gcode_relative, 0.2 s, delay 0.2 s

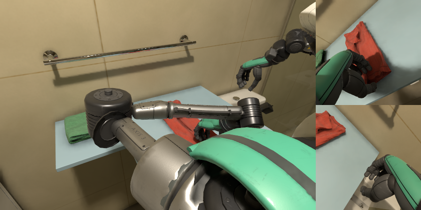R 436 -279 140, -1 -1 -100, 98 19 -1, 24, tips 15 27 124, 21 66 125, 4 66 126, -13 67 122, -28 69 110. L 334 -31 29, 4 0 -100, -100 -1 -4, 31, tips 15 -24 124, 21 -70 125, 4 -70 125, -13 -71 122, -27 -72 110. Base. Camera 7 336 467, 76 -37 -54, -44 -90 0

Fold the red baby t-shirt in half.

T1 G91 G1 X0.0 Y0.0 Z0.0 A0.0 B0.0 C0.0 S24.1
T2 G91 G1 X0.3 Y0.0 Z-0.4
